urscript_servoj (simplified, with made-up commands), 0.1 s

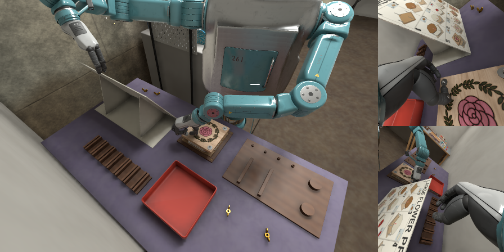R joints 115 93 -82 91 119 -92 -48, 380 -491 324, 0 0 -100, 61 79 0, 19, tips 15 30 124, 21 64 126, 4 64 125. L joints 71 -7 -89 76 63 -50 1, 389 -201 39, 0 0 -100, -13 99 0, 17, tips 17 -25 107, 17 -69 108, 6 -44 73. Torso joints 301. Base. Camera 830 -54 656, -61 -18 -77, -25 97 -3
right: servoj([2.0097, 1.6195, -1.4314, 1.5828, 2.0705, -1.6037, -0.8317])
right: rq_move(205)
right: set_thumb([0.015, 0.030, 0.124])
right: set_index([0.021, 0.064, 0.126])
right: set_middle([0.004, 0.064, 0.125])
left: servoj([1.2431, -0.1173, -1.5618, 1.3245, 1.1070, -0.8769, 0.0137])
left: rq_move(211)
left: set_thumb([0.017, -0.025, 0.107])
left: set_index([0.017, -0.069, 0.108])
left: set_middle([0.006, -0.044, 0.073])
set_torso([0.301])
set_base([0.000, 0.000, 0.0000])

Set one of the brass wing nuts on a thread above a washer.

right: servoj([2.0107, 1.6195, -1.4303, 1.5830, 2.0705, -1.6049, -0.8308])
right: set_thumb([0.014, 0.030, 0.124])
left: servoj([1.2799, -0.1111, -1.5470, 1.3623, 1.1236, -0.9078, 0.0399])
left: rq_move(210)
left: set_middle([0.006, -0.044, 0.074])
